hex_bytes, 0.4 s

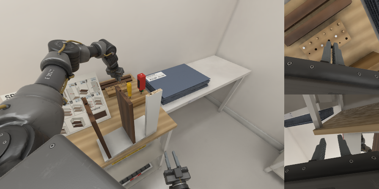R 146 656 256, -16 1 99, -99 0 -16, 32. L -176 515 740, 8 95 32, 96 1 -28, 6. Base. Head 32 42. Camera 627, 0 67 74, 100 0 0

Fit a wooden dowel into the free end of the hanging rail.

800800800800800800B5B71EA373BE6F072CC95FEF800800800800800
